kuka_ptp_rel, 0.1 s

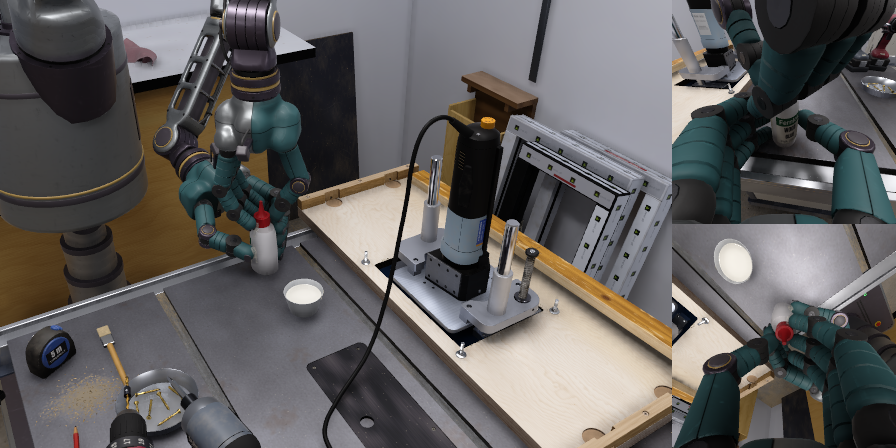R joints -2 40 -68 138 80 25 89, 266 -532 132, 0 0 -100, -79 62 0, 16, tips 0 -23 232, 37 20 234, 0 21 235, -37 20 234. L joints -21 104 18 110 -38 -66 44, 253 -534 56, 13 -97 -22, -99 -13 0, 42, tips 0 36 231, 37 -31 235, 0 -34 235, -37 -33 235. Torso joints 281. Camera -160 -1502 809, 43 71 -56, 86 -51 1

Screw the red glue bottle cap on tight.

R: GRIP(14.1)
R: SET_thumb({thumb_x 0.0, thumb_y -1.6, thumb_z 0.0})
R: SET_index({index_x 0.0, index_y 1.7, index_z 0.1})
R: SET_ring({ring_x 0.0, ring_y -1.1, ring_z 0.0})
L: GRIP(27.0)
